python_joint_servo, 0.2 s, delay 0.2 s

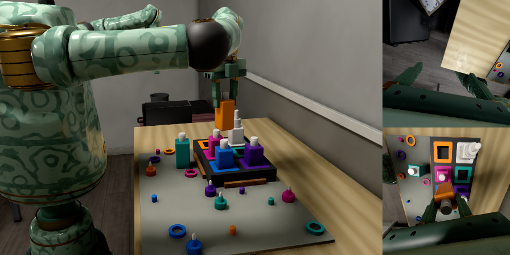R joints 98 17 -86 85 131 -117 7, 497 -49 223, 0 0 -100, 98 18 0, 42. L joints 125 87 -106 112 141 -126 70, 367 458 253, 1 0 -100, 0 -100 0, 110. Torso joints 367. Base. Camera 196 -868 449, 22 92 -33, 97 -24 -2
right.servo_j([1.716, 0.293, -1.496, 1.480, 2.290, -2.046, 0.123])
right.gripper.move(0.042)
left.servo_j([2.176, 1.520, -1.850, 1.952, 2.456, -2.203, 1.218])
left.gripper.move(0.110)
torso.move(0.367)
base.move(0.000, 0.000, 0.000)

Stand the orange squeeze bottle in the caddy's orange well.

right.servo_j([1.701, 0.031, -1.540, 1.264, 2.234, -1.965, 0.246])
right.gripper.move(0.028)
left.servo_j([2.176, 1.519, -1.850, 1.951, 2.457, -2.202, 1.218])
